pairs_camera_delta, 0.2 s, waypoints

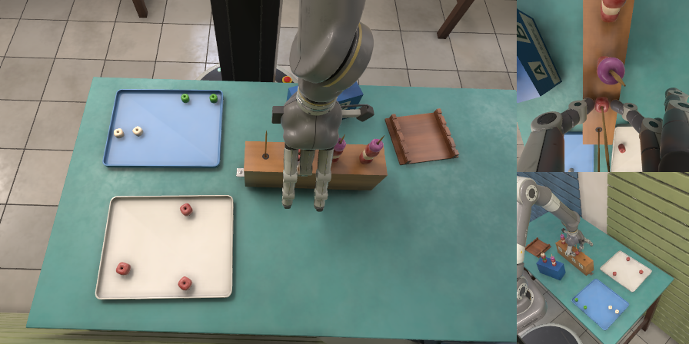R 86 -38 648, -1 41 91, 0 91 -41, 27, tips 0 -27 175, 30 110 169, 0 23 178, -30 104 171. Base. Camera 1512, 1 -37 -93

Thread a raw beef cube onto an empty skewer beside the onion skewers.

position x=+0 y=-7 z=-19 rotation rx=+0.0 ry=+0.2 rz=+0.7 grip=+5 thumb thumb_x=+0 thumb_y=-3 thumb_z=+0 index index_x=+0 index_y=+1 index_z=+0 middle middle_x=+0 middle_y=+1 middle_z=+0 ring ring_x=+0 ring_y=+0 ring_z=+0 | base forward=+1 left=+0 turn_left=+0.0
